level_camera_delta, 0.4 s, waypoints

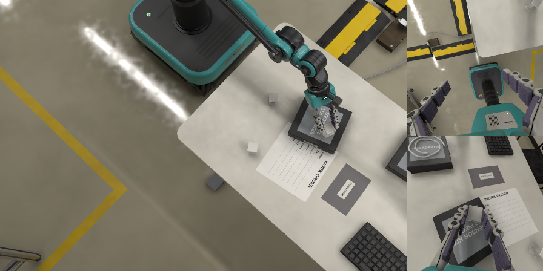R 249 1674 524, 25 82 -52, -90 0 -44, 33. L 149 1532 993, 0 100 0, -69 0 -73, 116. Camera 1779, -9 95 29, 100 10 0

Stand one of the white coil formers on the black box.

R501514498500500500489 L500500500
